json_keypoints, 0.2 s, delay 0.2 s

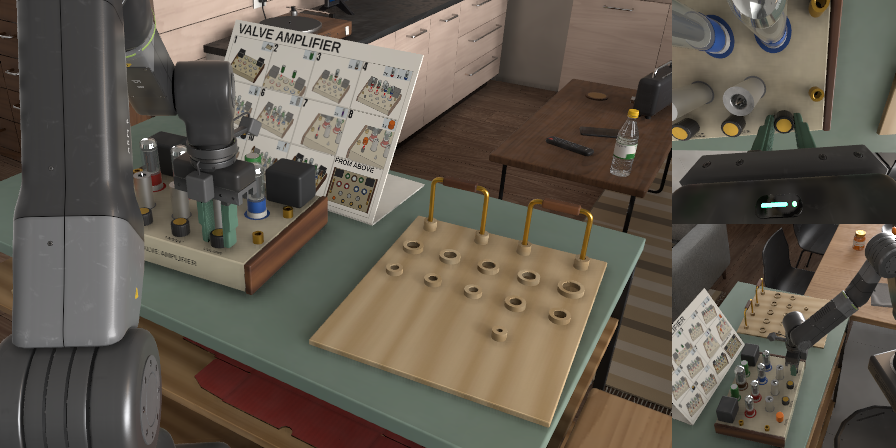R 137 466 74, 0 0 -100, 85 -52 0, 27. Base. Camera 233 -451 610, 7 87 -49, 100 -8 1
{"arm": {"points": [137.4, 466.6, 194.0, 117.0, 478.5, 74.0, 157.0, 454.3, 73.9]}, "base": [0.0, 0.0, 0.000]}

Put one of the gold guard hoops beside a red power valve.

{"arm": {"points": [137.7, 466.7, 195.5, 110.9, 482.8, 75.5, 164.6, 450.3, 75.5]}, "base": [0.1, -0.2, 0.000]}
